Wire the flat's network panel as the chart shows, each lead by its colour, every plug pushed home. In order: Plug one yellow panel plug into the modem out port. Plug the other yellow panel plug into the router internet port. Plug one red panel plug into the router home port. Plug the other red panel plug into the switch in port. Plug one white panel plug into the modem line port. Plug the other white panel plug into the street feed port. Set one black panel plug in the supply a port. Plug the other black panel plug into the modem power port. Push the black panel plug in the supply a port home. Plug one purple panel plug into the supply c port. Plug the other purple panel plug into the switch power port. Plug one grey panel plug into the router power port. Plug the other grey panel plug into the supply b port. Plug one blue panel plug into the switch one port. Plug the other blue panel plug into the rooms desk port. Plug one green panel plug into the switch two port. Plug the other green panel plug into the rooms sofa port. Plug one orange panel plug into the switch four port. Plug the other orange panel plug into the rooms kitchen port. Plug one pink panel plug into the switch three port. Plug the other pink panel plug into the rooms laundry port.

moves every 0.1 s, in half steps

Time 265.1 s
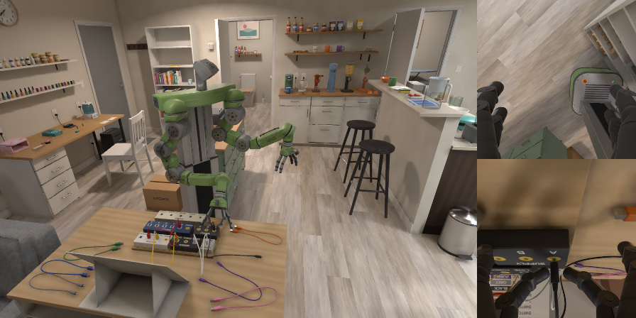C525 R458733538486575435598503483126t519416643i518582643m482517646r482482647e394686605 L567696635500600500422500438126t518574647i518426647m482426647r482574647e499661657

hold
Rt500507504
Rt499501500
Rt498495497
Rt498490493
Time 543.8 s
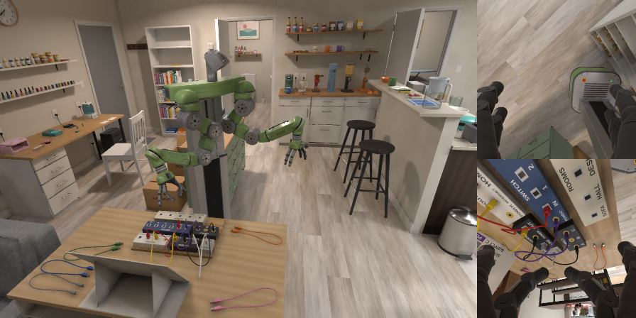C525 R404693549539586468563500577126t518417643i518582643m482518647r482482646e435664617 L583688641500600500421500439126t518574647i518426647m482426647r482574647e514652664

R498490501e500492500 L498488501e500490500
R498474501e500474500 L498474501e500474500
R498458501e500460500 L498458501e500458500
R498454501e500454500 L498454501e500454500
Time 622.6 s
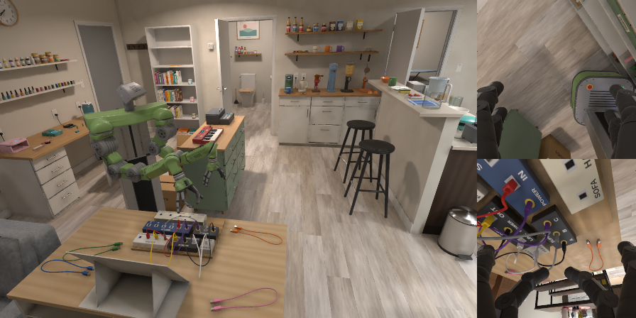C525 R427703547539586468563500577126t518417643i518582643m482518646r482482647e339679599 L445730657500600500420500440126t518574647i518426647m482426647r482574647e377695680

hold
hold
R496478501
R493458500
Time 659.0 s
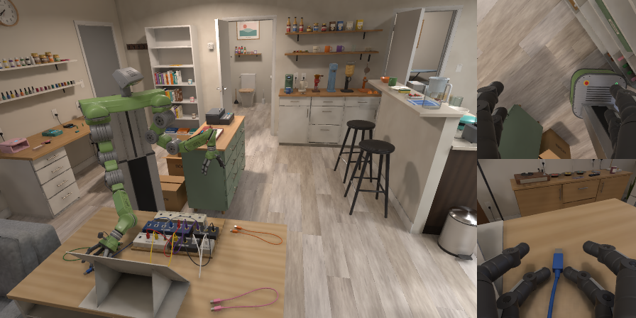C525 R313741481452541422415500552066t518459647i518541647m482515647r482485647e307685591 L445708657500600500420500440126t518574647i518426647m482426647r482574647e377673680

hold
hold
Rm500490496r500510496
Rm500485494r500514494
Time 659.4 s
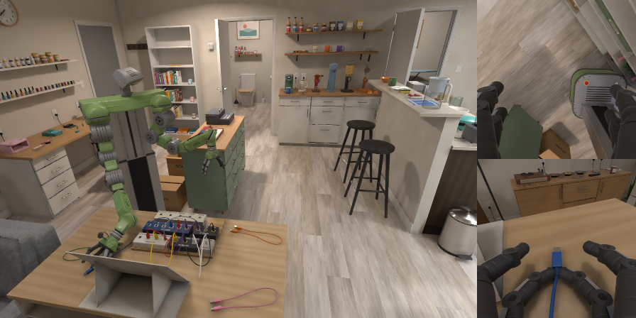C525 R313741481452541422415500552066t518459647i518541647m482510646r482491646e307685591 L445708657500600500420500440126t518574647i518426647m482426647r482574647e377673680

Rm500481491r500517491
Rm500477489r500521489
Rm500476487r500524486
Rm500475486r500525486
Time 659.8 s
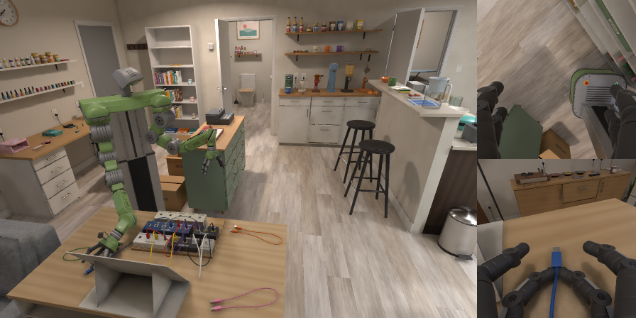C525 R313741481452541422415500552066t518459647i518541647m482509646r482491646e307685591 L445708657500600500420500440126t518574647i518426647m482426647r482574647e377673680

hold
hold
Rm500486491r500514491
Rm500485491r500515491
hold
hold
hold
Rm500486491r500515491
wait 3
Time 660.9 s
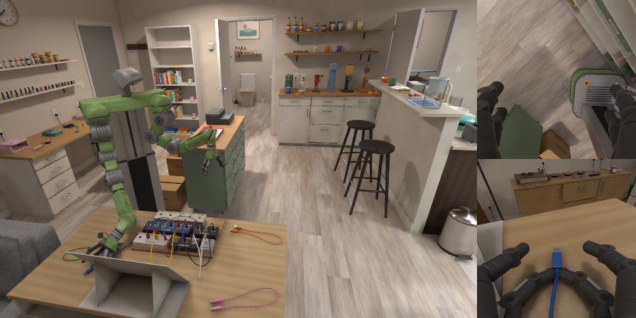C525 R313741481452541422415500552066t518459647i518541647m482510644r482491644e307685591 L445708657500600500420500440126t518574647i518426647m482426647r482574647e377673680

R500480503
R500460503
R502438506495504496500
R505420511488508494500
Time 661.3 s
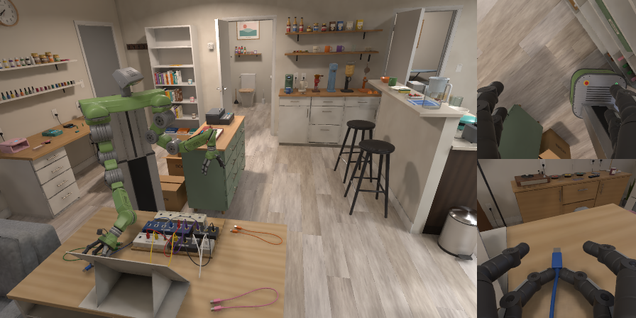C525 R313735482452540422415501553066t518459647i518541647m482510644r482491644e306683593 L445708657500600500420500440126t518574647i518426647m482426647r482574647e377673680

R511400519476514487500
R517388527466520483500
R526386536460522479500
R532388541459520477500
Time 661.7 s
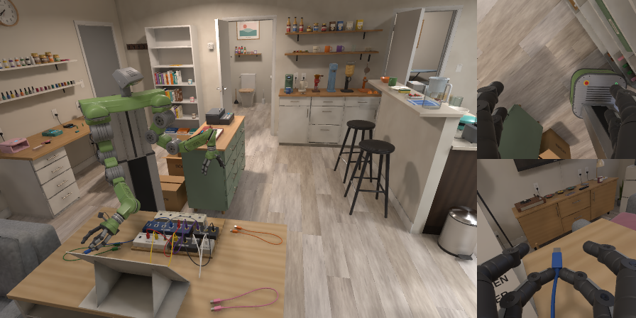C525 R317713487447530421423523560066t518459647i518541647m482510644r482491644e306682598 L445708657500600500420500440126t518574647i518426647m482426647r482574647e377673680

R539392548461516476500
R545398556463514475500
R551404562464512474500
R557410565465510471500
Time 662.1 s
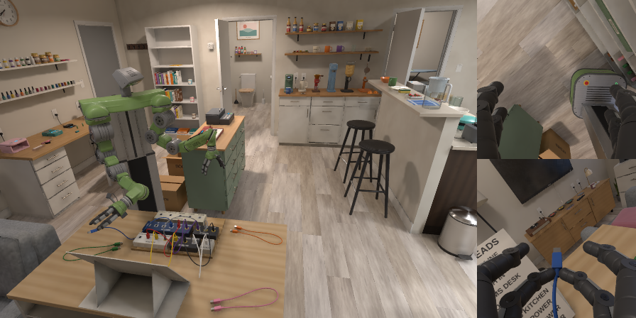C525 R326692498444519420436551557066t518459647i518541647m482510644r482491644e307680603 L445708657500600500420500440126t518574647i518426647m482426647r482574647e377673680

R563420571469506471500
R569428576473502470500
R574438580478498469500
R578446582484496467500
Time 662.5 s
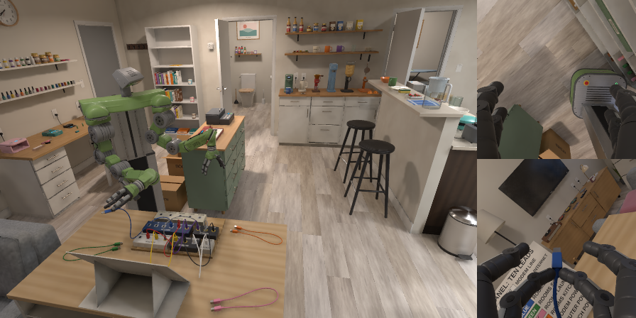C525 R340677513446516417450573546066t518459647i518541647m482510644r482491644e311679608 L445708657500600500420500440126t518574647i518426647m482426647r482574647e377673680

R581458585490492465500
R583468585496490464500
R584480587505488462500
R587490588513486459500
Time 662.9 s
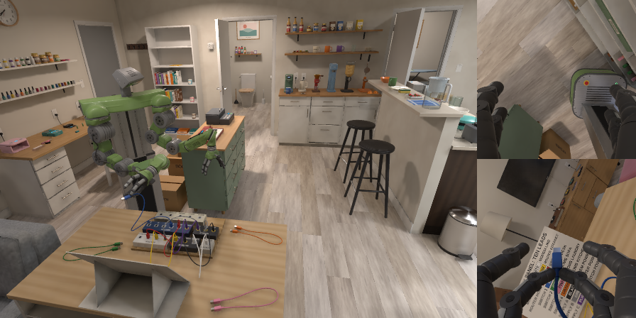C525 R357670530457526413467585541066t518459647i518541647m482510644r482491644e316677613 L445708657500600500420500440126t518574647i518426647m482426647r482574647e377673680

R586506586523484456500
R585516582531484453500
R579528576538484453500
R574538570543484454500
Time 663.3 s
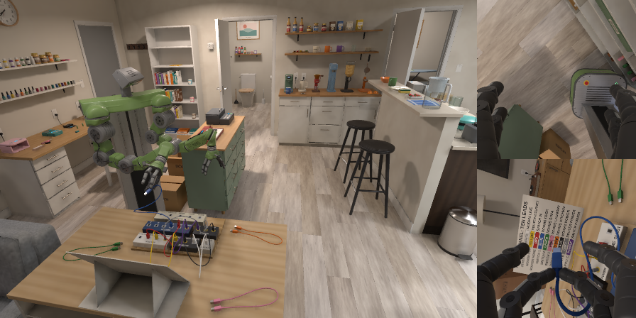C525 R375674547479552417489583555066t518459647i518541647m482510644r482491644e320673616 L445708657500600500420500440126t518574647i518426647m482426647r482574647e377673680

R563546561549486455500
R556552554552488456500
R546556543553492457500
R541560537554494459500
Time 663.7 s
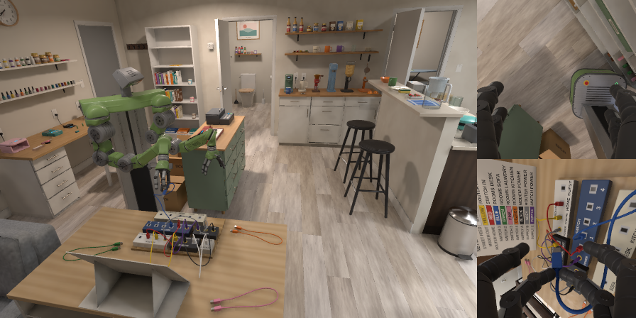C525 R388685559505579439505561579066t518459647i518541647m482510644r482491644e319671616 L445708657500600500420500440126t518574647i518426647m482426647r482574647e377673680

R534564530555496460500
R527564525556496462500
R521568519558498464500
R515572514556500465500
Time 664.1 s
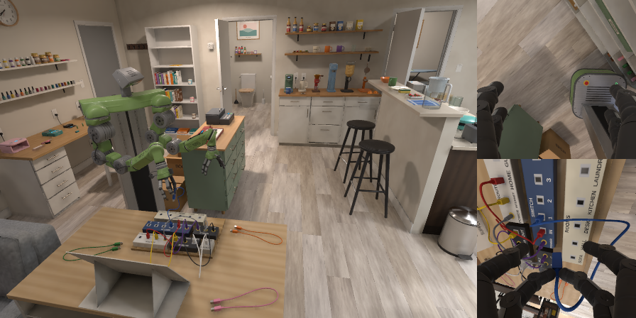C525 R395698565528592473514524596066t518459647i518541647m482510644r482491644e314673612 L445708657500600500420500440126t518574647i518426647m482426647r482574647e377673680

R509582509543502474500
R503588505526502484500
R502584503511502492500
R500570503
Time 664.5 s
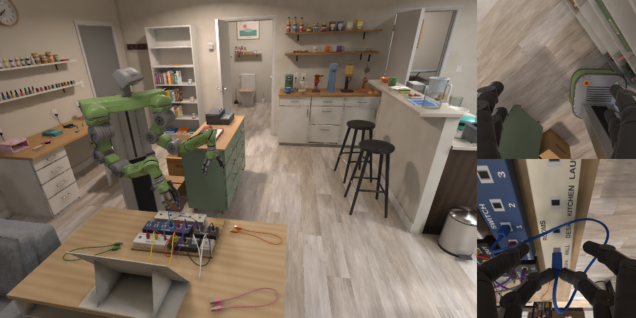C525 R397715567540591493517501599066t518459647i518541647m482510644r482491644e309679611 L445708657500600500420500440126t518574647i518426647m482426647r482574647e377673680

R498550501
R497534500
R497518500
hold
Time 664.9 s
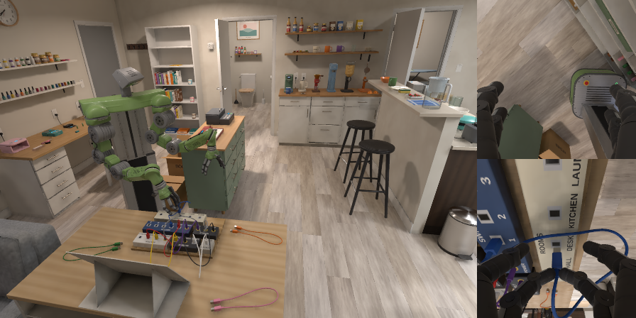C525 R397723567540591493517501599066t518459647i518541647m482510644r482491644e308682611 L445708657500600500420500440126t518574647i518426647m482426647r482574647e377673680

hold
hold
hold
hold
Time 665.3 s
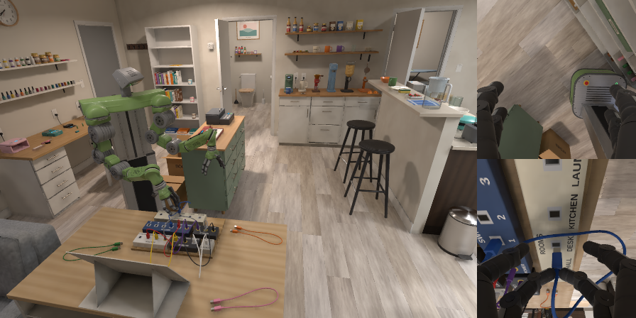C525 R397723567540591493517501599066t518459647i518541647m482510644r482491644e308682612 L445708657500600500420500440126t518574647i518426647m482426647r482574647e377673680

hold
hold
hold
R497502500501500504500
R497504500500498507500
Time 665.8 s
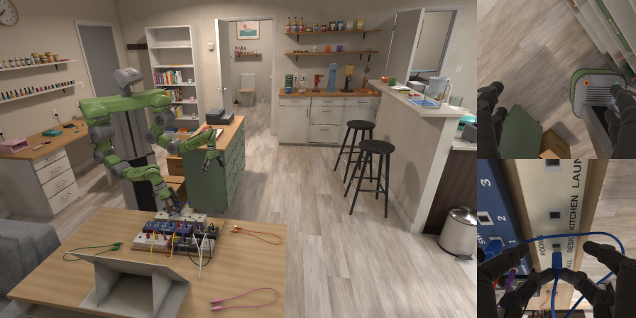C525 R397724567539592493517501599066t518459647i518541647m482510644r482491644e308682611 L445708657500600500420500440126t518574647i518426647m482426647r482574647e377673680

R499504498
R499506498501500502500
R497508500
R497508502
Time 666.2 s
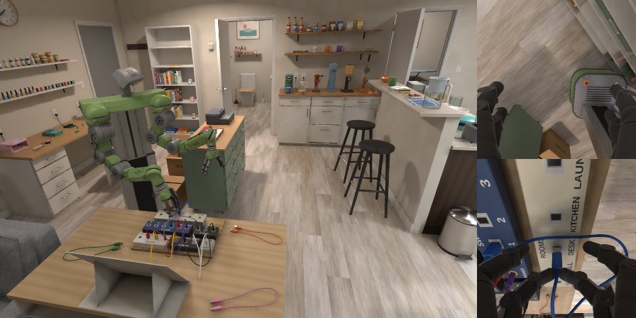C525 R397725567537593493516500599066t518459647i518541647m482510644r482491644e309682611 L445708657500600500420500440126t518574647i518426647m482426647r482574647e377673680

R497508502
R498508501
R497510500
R497510500
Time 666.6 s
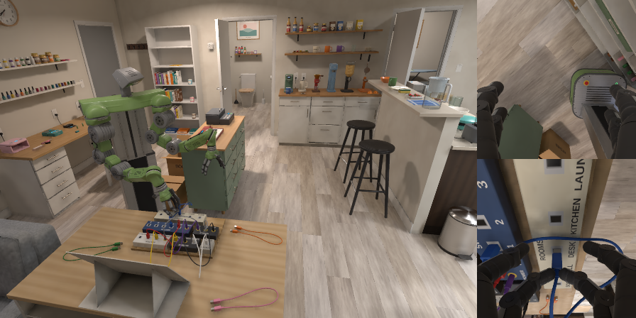C525 R397727567538592493517501599066t518459647i518541647m482510644r482491644e309682611 L445708657500600500420500440126t518574647i518426647m482426647r482574647e377673680

hold
hold
hold
R501506502501504502500
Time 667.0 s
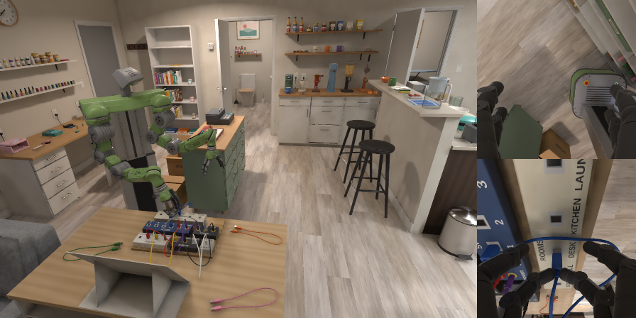C525 R397727567538592493517500599066t518459647i518541647m482510644r482491644e309683611 L445708657500600500420500440126t518574647i518426647m482426647r482574647e377673680

R504506502501508502500
R502504503498510501500
R500504503
R497504500501496502500
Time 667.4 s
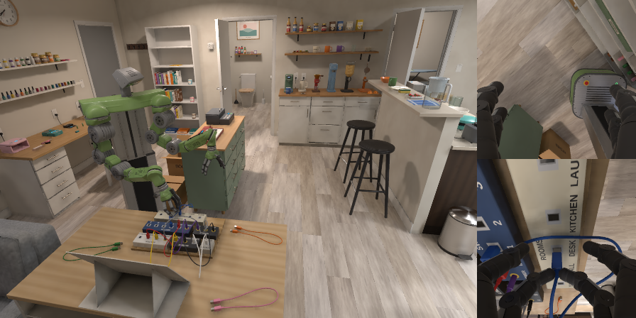C525 R398727567537592491521501598066t518459647i518541647m482510644r482490644e309683611 L445708657500600500420500440126t518574647i518426647m482426647r482574647e377673680

R498506497501484502500
R498508497500482500500
R496508498500486500500
R496508501501498502500
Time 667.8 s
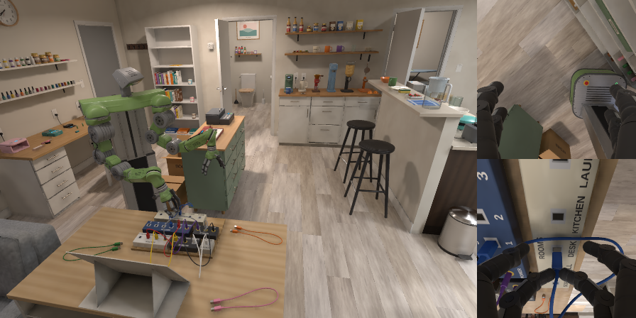C525 R398727566538592495511501599066t518459647i518541647m482510644r482491644e310683610 L445708657500600500420500440126t518574647i518426647m482426647r482574647e377673680

R497510502501508502500
R497512502501510502500
hold
R496512501
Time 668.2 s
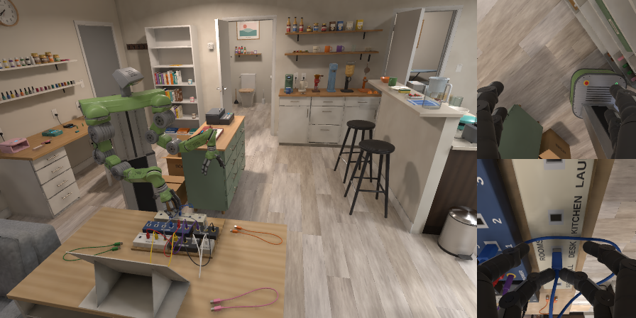C525 R398727566538592493516500599066t518459647i518541647m482510644r482491644e310683610 L445708657500600500420500440126t518574647i518426647m482426647r482574647e377673680

hold
hold
R497514502
R496518501
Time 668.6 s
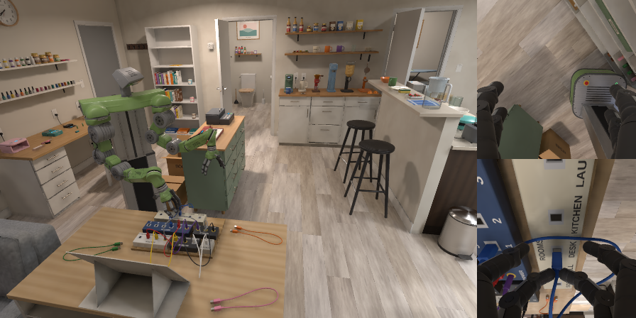C525 R398727566538592493516500599066t518459647i518541647m482510643r482490644e310683611 L445708657500600500420500440126t518574647i518426647m482426647r482574647e377673680

R494522502
R494526502
R496530501
R496532501
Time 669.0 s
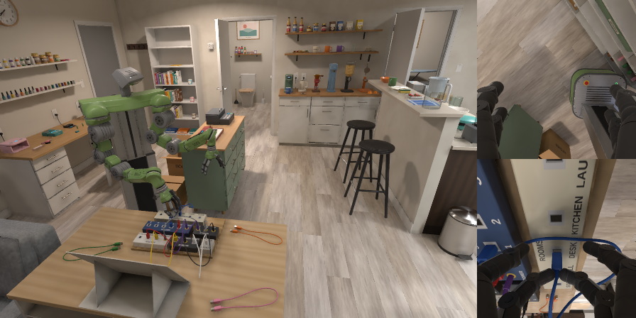C525 R398728566540592493516501599066t518459647i518541647m482510643r482490643e309683611 L445708657500600500420500440126t518574647i518426647m482426647r482574647e377673680

R494536502
R494538502
hold
R496536501
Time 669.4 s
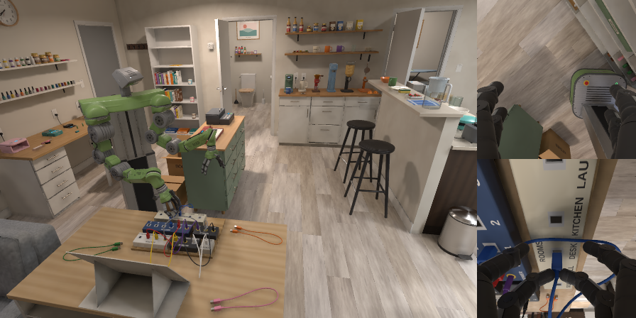C525 R398729566540591492517501599066t518459647i518541647m482510642r482490643e309684611 L445708657500600500420500440126t518574647i518426647m482426647r482574647e377673680

hold
hold
hold
R498522501
R498514501
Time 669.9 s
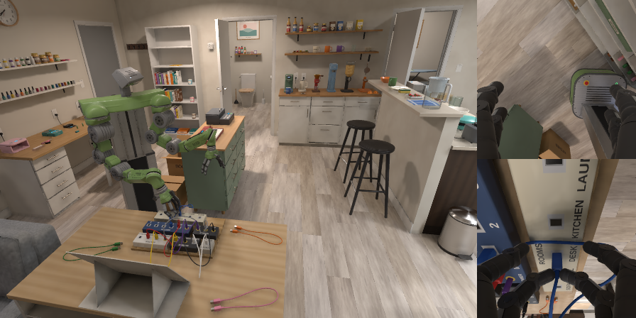C525 R398729567539592493516501599066t518459647i518541647m482511642r482490643e309684611 L445708657500600500420500440126t518574647i518426647m482426647r482574647e377673680

R498508501
R498504501
R498504501
R498504501
hold
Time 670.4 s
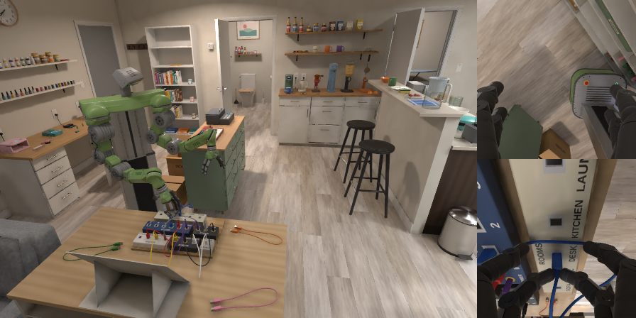C525 R398729567538592493516500599066t518459647i518541647m482511643r482490643e309683611 L445708657500600500420500440126t518574647i518426647m482426647r482574647e377673680

Rm500485492
Rt500489500i500510500m500506499r500496499
Rt500485502i500517501m500515499r500486498
Rt500483501i500518500m500514498r500488497
Rt500484500i500516499m500510500r500485499
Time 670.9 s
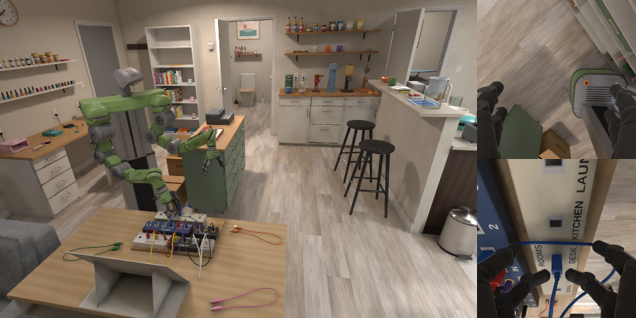C525 R398730567537593494516500599095t518445648i518556647m482521642r482482641e309683611 L445708657500600500420500440126t518574647i518426647m482426647r482574647e377673680

Rt500484498i500514499m500500503r500497503
Rt500485498i500512499m500495505r500503505
Rt500486496i500511498r500506504
Rt500487496i500511498r500505503
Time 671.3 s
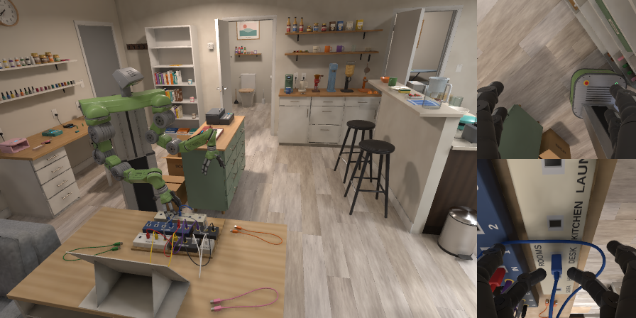C525 R398730567537593494516500599126t518427646i518572646m482520646r482479645e309683611 L445708657500600500420500440126t518574647i518426647m482426647r482574647e377673680

Rt500490496i500510497
hold
Rm500499500
hold
hold
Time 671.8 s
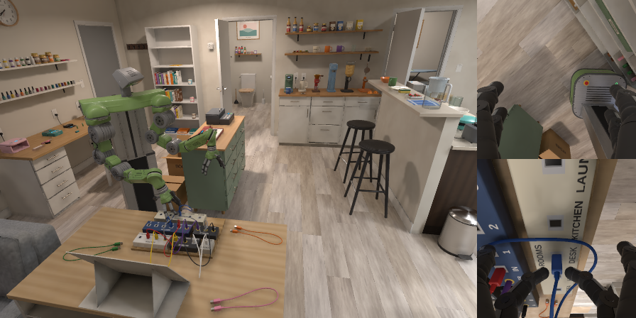C525 R398730567537593494516500599126t518418643i518582643m482518646r482482647e309683611 L445708657500600500420500440126t518574647i518426647m482426647r482574647e377673680

R491482501
R484464502
R474440504
R467424506
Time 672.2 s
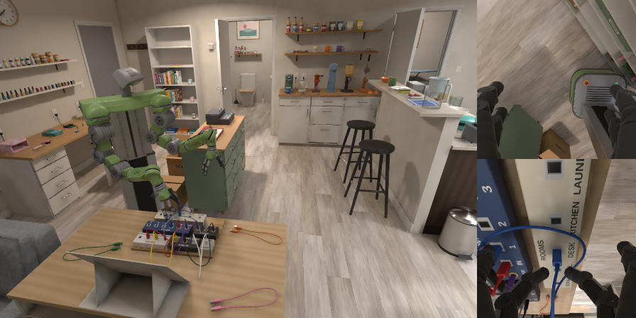C525 R395723567537593494516500599126t518418643i518582643m482518646r482482647e308682611 L445708657500600500420500440126t518574647i518426647m482426647r482574647e377673680

R461410508
R460404509
R463412507
R469428505
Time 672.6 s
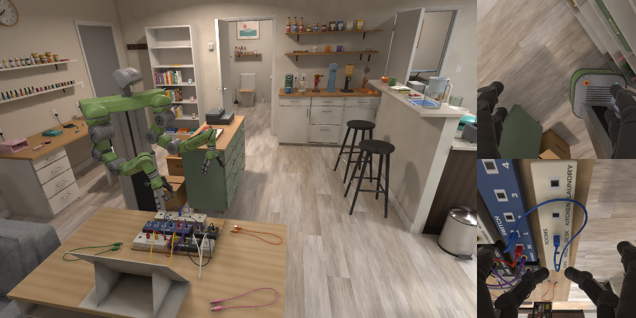C525 R388705568538592493517501599126t518417642i518582643m482518646r482482647e304676613 L445708657500600500420500440126t518574647i518426647m482426647r482574647e377673680

R481458504e500488497
hold
hold
hold
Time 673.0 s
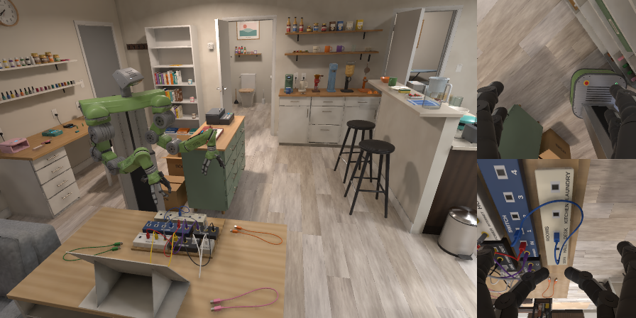C525 R385700569537593493516500599126t518417642i518582643m482518646r482482647e304674612 L445708657500600500420500440126t518574647i518426647m482426647r482574647e377673680

R497488500502504496500
R497476500507510490500
R497470495515520480500
R496468491524528468500
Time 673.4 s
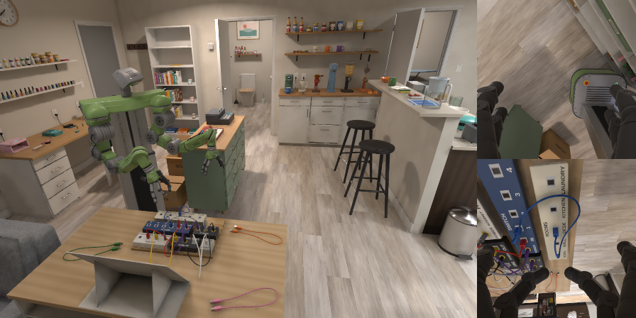C525 R386696568543590495523494597126t518417642i518582643m482518646r482482647e303674613 L445708657500600500420500440126t518574647i518426647m482426647r482574647e377673680

R492466481533536460500
R489466474541538454500
R483470463548536451500
R477474455551532451500
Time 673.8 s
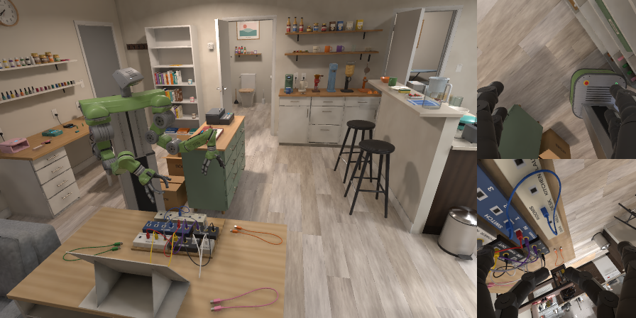C525 R385689563568573504539458582126t518417642i518582643m482518646r482482647e296676614 L445708657500600500420500440126t518574647i518426647m482426647r482574647e377673680

R467482447556528455500
R458490444561526459500
R447496440565522463500
R437502439567520467500
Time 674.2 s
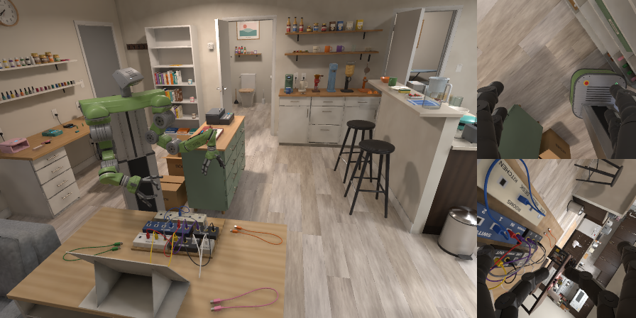C525 R377686552588545515534419547126t518417642i518582643m482518646r482482647e292677611 L445708657500600500420500440126t518574647i518426647m482426647r482574647e377673680

R425510440570516474500
R416518442572516480500
R410524446573514489500
R405532450575514495500
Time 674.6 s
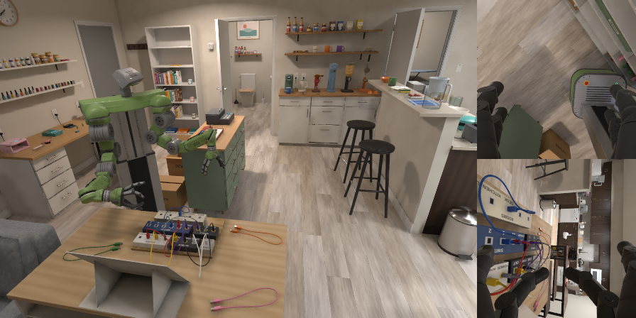C525 R361689540595523521524403497126t518417642i518582643m482518646r482482647e290677603 L445708657500600500420500440126t518574647i518426647m482426647r482574647e377673680

R403536454574516501500
R403542457575518508500
R404546463574520514500
R409550469573522516500
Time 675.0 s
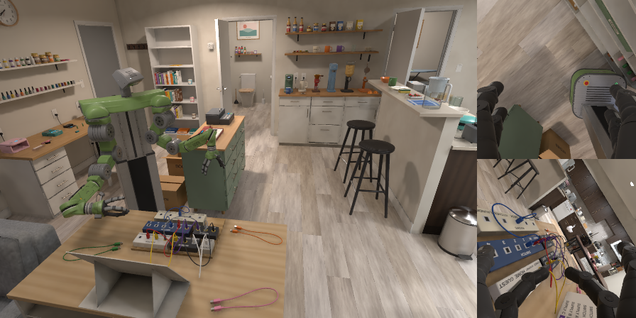C525 R341697530597515519523420445126t518417642i518582643m482518646r482482647e285674594 L445708657500600500420500440126t518574647i518426647m482426647r482574647e377673680

R414554473571524520500
R421558475569526524500
R430560478566528527500
R438562483564532528500
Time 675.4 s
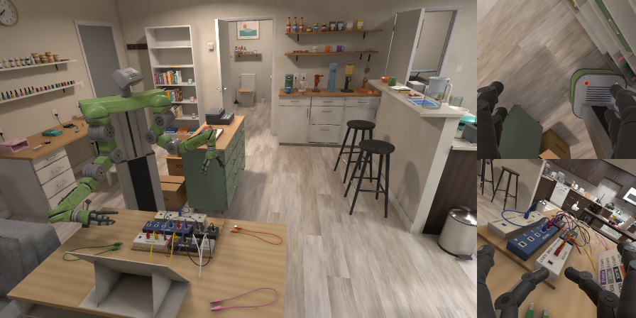C525 R325709524597523510519461410126t518417642i518582643m482518646r482482647e279673590 L445708657500600500420500440126t518574647i518426647m482426647r482574647e377673680

R450556484557532528500
R460552489549530527500
R471550494532522521500
R479550498519514513500
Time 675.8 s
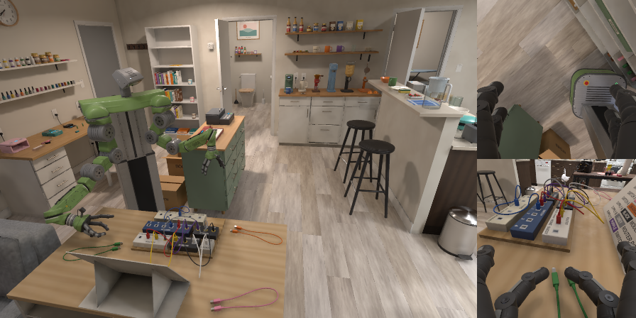C525 R316721521593538502503496400126t518417642i518582643m482518646r482482647e277673591 L445708657500600500420500440126t518574647i518426647m482426647r482574647e377673680

R486544498507508507500
R490534500502504503500
R496518501
hold
